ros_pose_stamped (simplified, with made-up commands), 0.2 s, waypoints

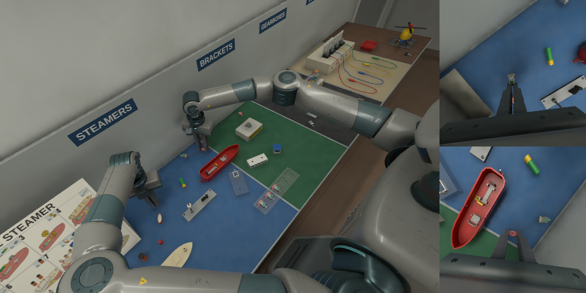R 733 45 34, 0 1 -100, 91 41 0, 23. L 669 354 41, 0 -1 -100, -43 -90 1, 5. Base. Camera 173 387 786, 51 -40 -76, -70 -70 -11
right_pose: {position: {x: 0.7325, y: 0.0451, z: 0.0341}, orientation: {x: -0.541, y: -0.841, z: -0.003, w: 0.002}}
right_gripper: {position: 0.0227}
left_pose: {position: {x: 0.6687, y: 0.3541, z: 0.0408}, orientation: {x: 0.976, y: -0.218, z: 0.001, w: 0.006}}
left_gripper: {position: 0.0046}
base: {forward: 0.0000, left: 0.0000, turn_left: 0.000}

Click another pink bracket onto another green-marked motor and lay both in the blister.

right_pose: {position: {x: 0.7156, y: 0.0415, z: 0.0872}, orientation: {x: -0.566, y: -0.822, z: -0.049, w: 0.039}}
right_gripper: {position: 0.0003}
left_pose: {position: {x: 0.6537, y: 0.3235, z: 0.0923}, orientation: {x: 0.950, y: -0.305, z: 0.020, w: 0.066}}
left_gripper: {position: 0.0000}
base: {forward: -0.0005, left: -0.0006, turn_left: 0.000}
